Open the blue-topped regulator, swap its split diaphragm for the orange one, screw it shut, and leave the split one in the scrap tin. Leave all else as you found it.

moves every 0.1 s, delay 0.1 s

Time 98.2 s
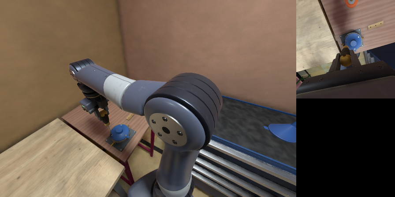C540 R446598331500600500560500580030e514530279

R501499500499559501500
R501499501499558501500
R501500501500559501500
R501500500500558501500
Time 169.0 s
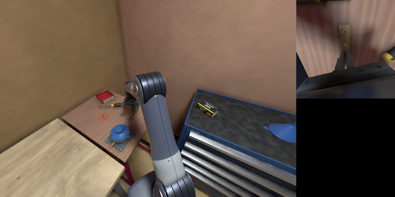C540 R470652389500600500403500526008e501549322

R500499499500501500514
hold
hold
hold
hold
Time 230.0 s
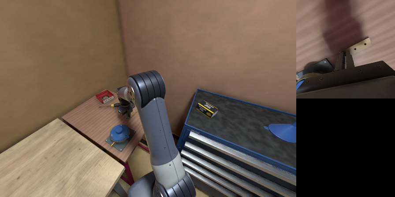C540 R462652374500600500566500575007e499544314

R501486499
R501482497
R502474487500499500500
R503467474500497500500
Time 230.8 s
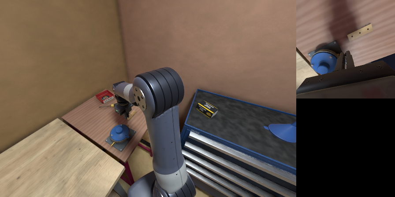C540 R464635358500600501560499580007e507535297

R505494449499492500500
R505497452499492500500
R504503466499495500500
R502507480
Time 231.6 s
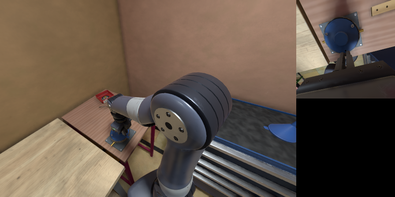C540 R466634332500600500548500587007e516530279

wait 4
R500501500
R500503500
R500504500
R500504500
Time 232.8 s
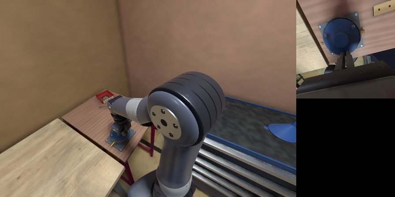C540 R466637332500600500548500587007e515530281

R501505500
R501504500
R501504500
R500505500
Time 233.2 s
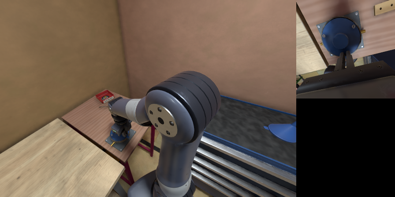C540 R466639332500600500549500587007e514530282

hold
R500501499
R500500500
hold
hold
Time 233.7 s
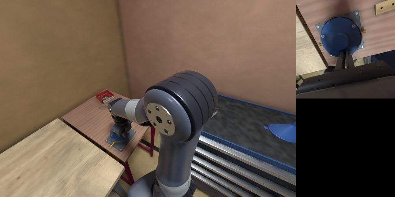C540 R466641332501600500549500587007e513530283

hold
hold
hold
R500500499500500501514
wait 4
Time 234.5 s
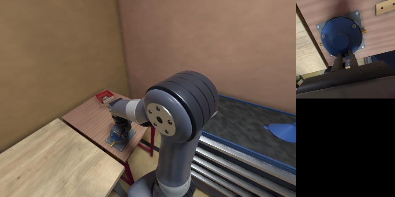C540 R466641332500600500549500587021e513530282

hold
R501489500
R500478501
R499469507
R497466515500498500528
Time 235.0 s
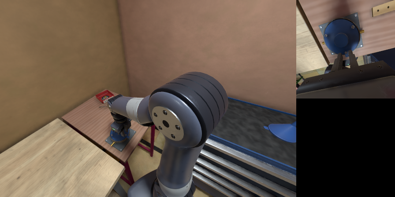C540 R466634332500600500548500587021e515530280

R492476528501493502500
R488491539501489505500
R486503545501488506500
R486509546501488506500
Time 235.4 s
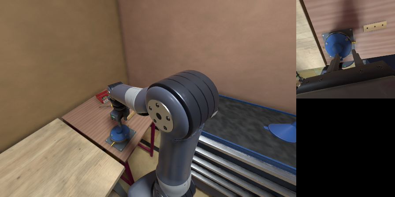C540 R461626346495600500538502592045e514531284

R486511546502488506500
R486511546502489505500
R486511547502489505500
R485512547503489506500
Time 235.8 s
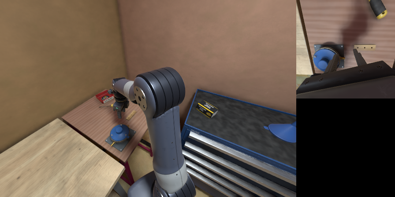C540 R454631366486599500521503598049e506535299

R486511545503489506500
R486510545503489505500
R486511547504489505500
R486510545504490506500
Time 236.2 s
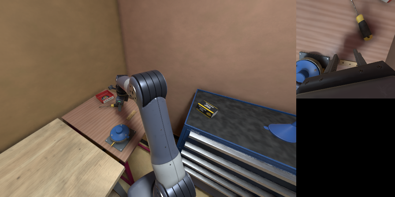C540 R447637386478598501504500600049e500544315

R487509542504490506500
R488509539503491505500
R491507530503493504500
R494504520502495502500
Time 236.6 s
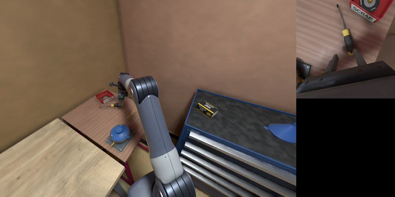C540 R441642404470595501490496599049e496556329

R497500509
R500500502501500501500
R501499499
hold
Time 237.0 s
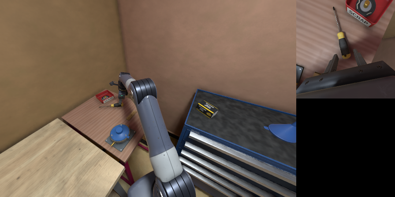C540 R440642408468595502487494599049e495561333

hold
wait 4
R498506498500501500494
R496514497500502500500
R495517498500502500500
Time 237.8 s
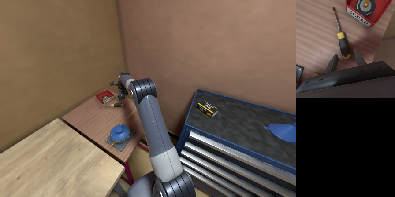C540 R440643407468595502487494599045e494561333

R496516499
R496516500
R496514500
R498507500
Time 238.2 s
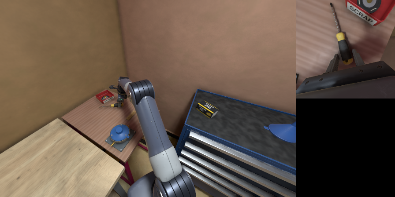C540 R438651407469595502489494599043e493564335

R500502499
hold
R501499499500500500460
R501499499500500500460
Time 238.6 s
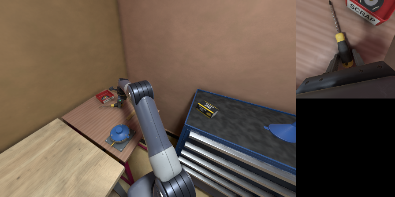C540 R437653407469595503489494599043e492565336

R501499500500500500461
hold
hold
R501499499
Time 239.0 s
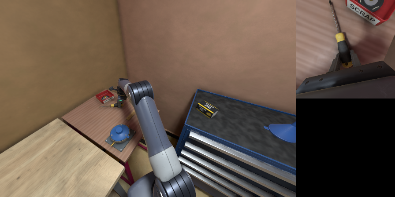C540 R437653407469595502489494599031e492565336

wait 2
R502488497
R504476493
R506465487503498500500
R507460482507495499500
R508462478516487497500
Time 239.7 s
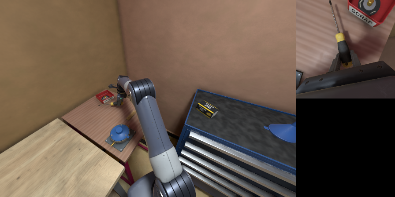C540 R438645405469595504488492599031e494559331

R509469475524479494500
R510474473529476491500
R510476471530476489500
R509476470528477487500
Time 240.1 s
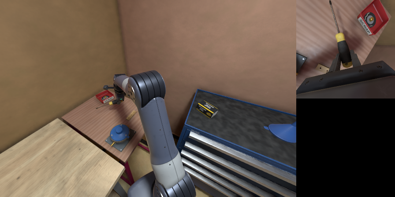C540 R442631395472592527461464585031e500543312

R509476470527478485500
R509475470528479483500
R509475470528480481500
R509475471526482479500
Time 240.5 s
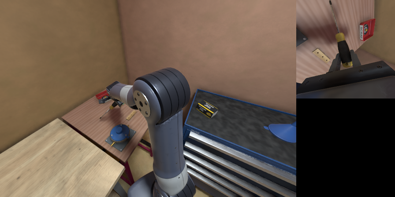C540 R446620382477580556428447545031e508533291

R510475471526484477500
R510474471526485476500
R509474471526486475500
R508478474526489474500
